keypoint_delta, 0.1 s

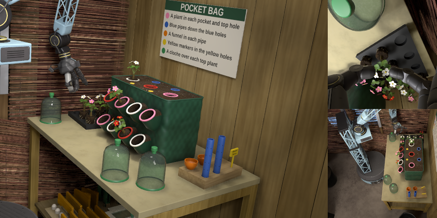R -411 519 2028, 34 94 -2, 6 0 100, 26, tips 0 -26 158, 30 122 159, 0 24 160, -30 122 159. Camera 682, 3 27 96, 99 -11 0

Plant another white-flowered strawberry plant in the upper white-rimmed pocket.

R501542500499500495500499504t500499500i500503497m500500500r500503497
